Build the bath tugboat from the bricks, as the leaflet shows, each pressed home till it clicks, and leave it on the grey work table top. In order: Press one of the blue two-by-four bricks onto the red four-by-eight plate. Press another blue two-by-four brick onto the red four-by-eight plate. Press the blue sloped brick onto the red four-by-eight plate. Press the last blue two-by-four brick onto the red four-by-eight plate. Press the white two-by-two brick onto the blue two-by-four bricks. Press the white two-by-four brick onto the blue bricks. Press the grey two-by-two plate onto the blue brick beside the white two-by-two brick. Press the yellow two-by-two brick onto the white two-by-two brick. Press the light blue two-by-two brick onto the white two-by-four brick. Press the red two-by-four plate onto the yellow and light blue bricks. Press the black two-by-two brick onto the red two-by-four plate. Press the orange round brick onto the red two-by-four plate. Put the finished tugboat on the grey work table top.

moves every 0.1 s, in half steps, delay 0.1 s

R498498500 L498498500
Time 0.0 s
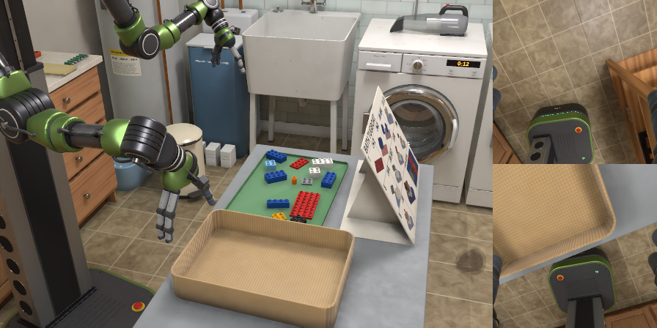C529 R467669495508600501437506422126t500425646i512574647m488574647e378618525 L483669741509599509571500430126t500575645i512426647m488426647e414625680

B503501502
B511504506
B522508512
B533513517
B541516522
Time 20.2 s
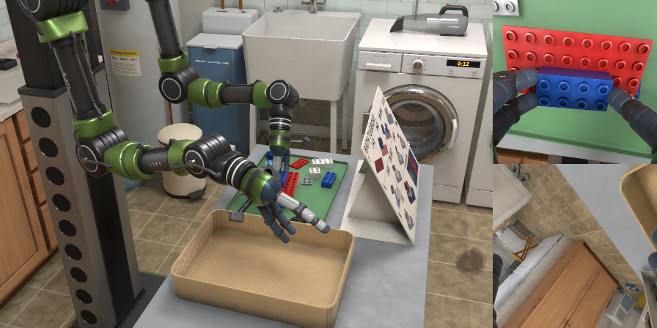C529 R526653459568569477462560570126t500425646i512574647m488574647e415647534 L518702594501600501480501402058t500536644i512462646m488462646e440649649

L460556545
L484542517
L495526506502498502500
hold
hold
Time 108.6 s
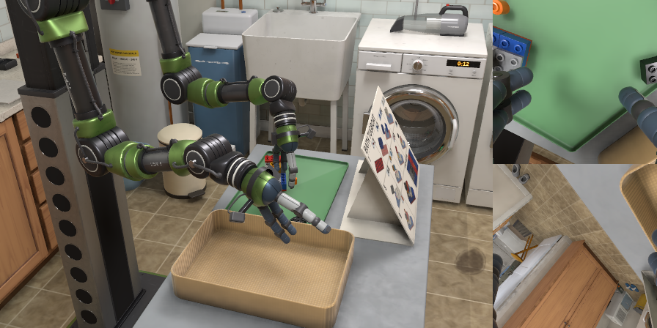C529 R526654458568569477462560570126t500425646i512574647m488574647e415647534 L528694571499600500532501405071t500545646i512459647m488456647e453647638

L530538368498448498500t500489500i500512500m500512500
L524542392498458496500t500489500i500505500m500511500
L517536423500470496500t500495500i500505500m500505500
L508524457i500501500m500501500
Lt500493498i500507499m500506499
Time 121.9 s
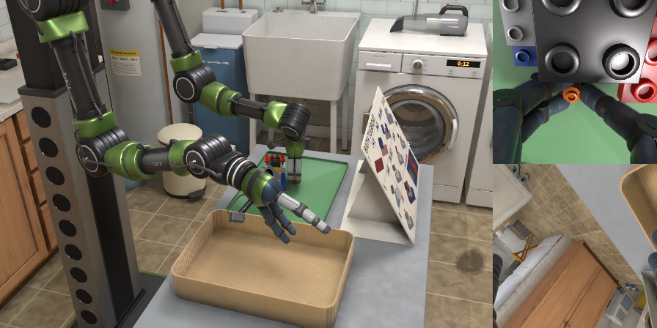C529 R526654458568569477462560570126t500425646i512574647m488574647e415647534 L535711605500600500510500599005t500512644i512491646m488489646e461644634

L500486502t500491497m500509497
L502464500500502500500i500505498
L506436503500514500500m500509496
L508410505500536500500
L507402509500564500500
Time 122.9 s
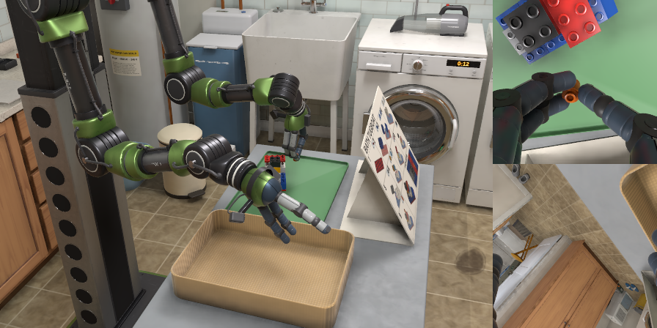C529 R526654458568569477462560570126t500425646i512574647m488574647e415647534 L534690608499600500572501569004t500511645i512492646m488488646e448648643

L438490544500620498500
L438506541500606498500
L449512529500580496500
L468512517500548498500
L485506509
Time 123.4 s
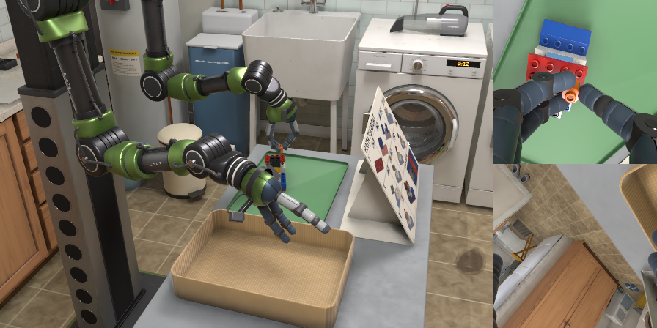C529 R526653459568569477462560570126t500425646i512574647m488574647e415647534 L524690615500600500600500503004t500511645i512492646m488488646e429648654

hold
hold
hold
L500508502496500504500
L500514504493500509500
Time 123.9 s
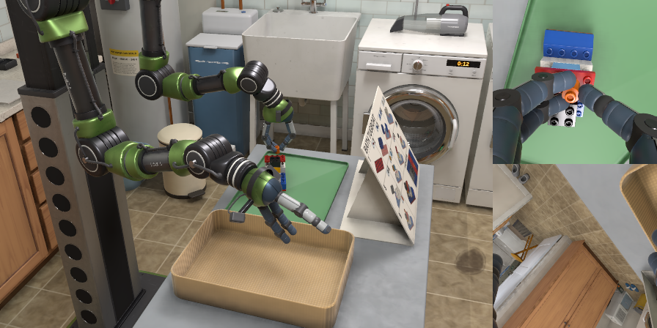C529 R526654458568569477462560570126t500425646i512574647m488574647e415647534 L523690616500600500600500497004t500511645i512492646m488488646e428648654

L502518504
L502516502
L500516502i500504499m500510496
L498516502
L498512502
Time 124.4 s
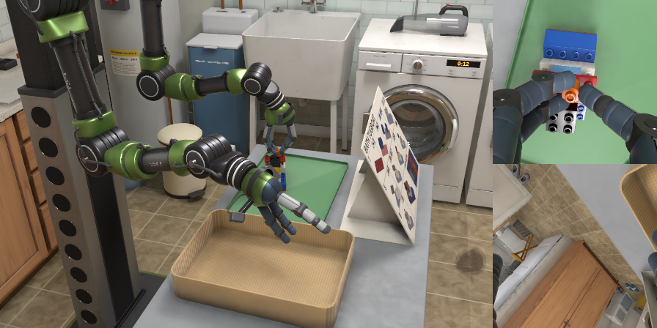C529 R526654458568569477462560570126t500425646i512574647m488574647e415647534 L523693616496600497600504497004t500511645i512492646m488489646e430648653

hold
hold
hold
R504502526504494500500t500508500i500492500m500492500 L498502502
R507508557506490501500t500512500i500488500m500488500 L498500502t500494498i500503499m500508497
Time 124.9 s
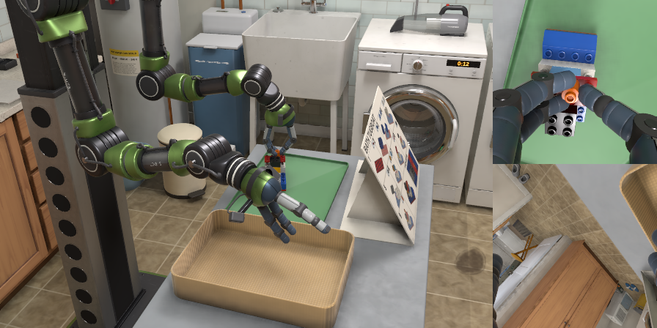C529 R526654459568569478462560570126t500427646i512572647m488572647e415647534 L523694616496600497600504497004t500511645i512492646m488489646e430648653

R511514597512482503500t500511500i500489500m500489500 L498498502t500498499i500501500m500503499
R512520628516476503500t500510499i500490499m500490499 Lt500501500i500499500m500499500
R514522652520470506500t500511500i500489500m500489500 L498498502t500502500i500498500m500498500
R513524664520468506500t500504500i500497500m500497500 L498494502t500503500i500496500m500497500
R511526668521466508500t500517501i500487501m500487501 L498474502t500504500i500495500m500496500
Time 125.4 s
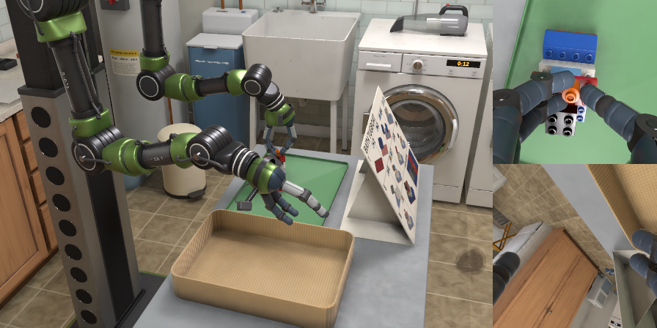C529 R529657483569573496449552569094t500444646i512555647m488555647e410648540 L523694616496600498600504497009t500513645i512490646m488486647e429648653

R507530669521464508500t500502500i500498500m500498500 L502450504500500498500
R505532669521462510500t500516500i500488500m500488500 L522426518499492484500t500511500i500487500m500489500
R503536669521462512500t500496499i500502499m500502499 L549414539499484466500t500518501i500480501m500483500
R501538669519462512500 L573410559497476447500
R497540668519462514500 L590414575496472435500t500510500
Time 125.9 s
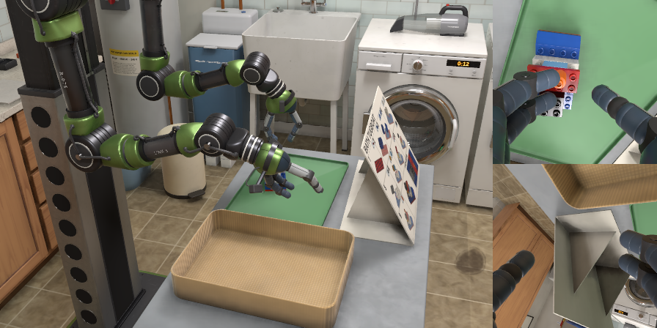C529 R531664517561576522430539560081t500451646i512549647m488549647e405649544 L530681621510599497599490504042t500530646i512472647m488471647e429648653

R495544668519460516500 L599420581492468429500i500495500
R493546666517460516500 L607424586489468425500
R491550666516460518500i500501500m500501500 L609432586485468422500
R489554664514460517500 L607442584483470422500
R485556663514460519500 L594458575484476430500
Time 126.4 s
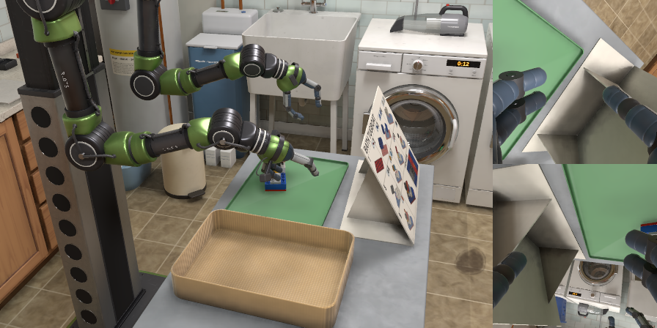C529 R529674551543578545413524543087t500447645i512552646m488552646e405649545 L552666638557582497579446527050t500534645i512467647m488467647e424648653

R481558663512460519500 L577474561485482442500
R477558663512460519500 L549488539489490463500
R473558662510460519500 L524494518494496479500
R472556656508462519500
R468554650508464519500
